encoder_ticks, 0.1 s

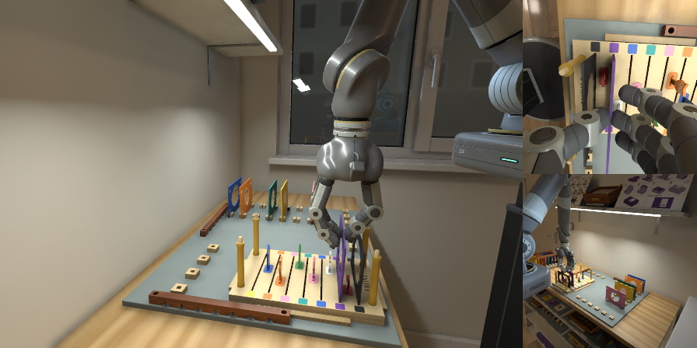R joints 12 32 32 123 -44 41 48, 480 111 145, -1 -5 -100, 97 -24 0, 0, tips 0 -11 175, 30 18 178, 0 10 175, -30 18 178. Torso joints 834. Base. Camera 652 612 361, -3 -98 -21, -100 3 1
2180,2407,2413,3449,1547,2517,2597,0,0,-11,175,30,18,178,0,10,175,-30,18,178,834,0,0,2048

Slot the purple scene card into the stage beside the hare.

2191,2411,2413,3457,1551,2493,2598,0,0,1,170,30,18,178,0,-3,169,-30,18,178,834,0,0,2048
